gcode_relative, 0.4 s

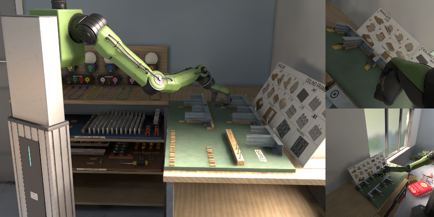R 587 -539 79, 2 -14 -99, 66 -74 12, 5, tips 18 33 106, 18 62 108, 6 43 74, -10 41 66. Base. Camera -1038 -1230 579, 81 52 -28, 54 -84 0

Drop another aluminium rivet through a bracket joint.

G91 G1 X-1.2 Y-1.1 Z0.6 A0.0 B0.0 C-0.5 S4.5
M100 (base) 0.1 0.0 -11.8
